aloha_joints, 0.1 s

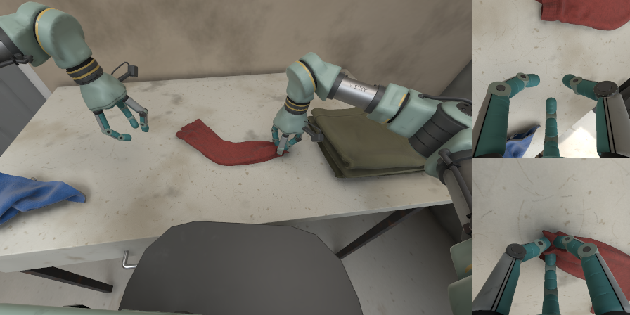R joints 83 28 -82 90 -131 111 106, 538 -116 797, 0 6 -100, -17 98 6, 8, tips 0 -9 148, 11 6 148, -14 6 147. L joints 108 58 -102 98 -99 99 -82, 491 297 898, 0 -26 -97, -1 -97 26, 39, tips 0 28 146, 24 -14 147, -24 -14 146. Torso joints 230. Base. Head 3 50. Camera 102 5 1261, 64 3 -77, 5 -100 0
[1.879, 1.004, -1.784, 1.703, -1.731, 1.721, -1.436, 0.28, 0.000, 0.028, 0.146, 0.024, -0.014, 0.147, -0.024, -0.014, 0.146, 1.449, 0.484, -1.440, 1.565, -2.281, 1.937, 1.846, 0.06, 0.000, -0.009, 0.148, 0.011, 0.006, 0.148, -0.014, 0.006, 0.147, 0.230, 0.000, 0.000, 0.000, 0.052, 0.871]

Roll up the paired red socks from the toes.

[1.879, 1.003, -1.784, 1.701, -1.731, 1.722, -1.437, 0.28, 0.000, 0.028, 0.147, 0.024, -0.015, 0.147, -0.024, -0.014, 0.146, 1.444, 0.477, -1.443, 1.560, -2.283, 1.936, 1.849, 0.13, 0.000, 0.017, 0.130, -0.021, -0.012, 0.122, 0.018, -0.010, 0.123, 0.230, 0.000, 0.000, 0.000, 0.051, 0.871]
